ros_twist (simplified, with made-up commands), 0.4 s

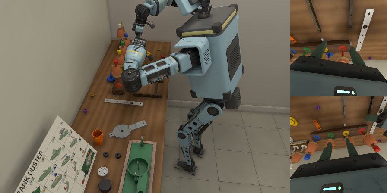R 481 85 1112, 18 10 -98, -49 87 0, 44. L 401 244 992, 21 2 -98, -8 100 0, 74. Base. Camera -331 1301 1877, 40 -64 -65, -86 -51 -2

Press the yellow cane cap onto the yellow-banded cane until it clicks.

finished: true
